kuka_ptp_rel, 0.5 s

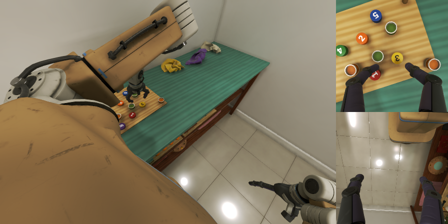R joints 20 -6 -5 84 -16 -103 -67, 407 -199 -24, 0 0 -100, 0 100 0, 126, tips 0 -74 146, 0 74 147. L joints 106 0 123 120 40 -14 -38, 276 548 96, 8 30 -95, 96 -27 0, 60, tips 0 39 145, 0 -38 146. Torso joints 533. Base. Head 48 51. Camera 70 58 596, 42 47 -78, 74 -67 0

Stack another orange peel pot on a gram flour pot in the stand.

R: PTP_REL {A1 -0.02, A2 -0.05, A3 0.02, A4 0.26, A5 -0.01, A6 -0.23, A7 -0.01}
L: PTP_REL {A1 -2.59, A2 -5.86, A3 5.46, A4 -18.39, A5 -3.84, A6 10.81, A7 10.02}
L: GRIP(60.3)
SET_torso({t1 -0.9})
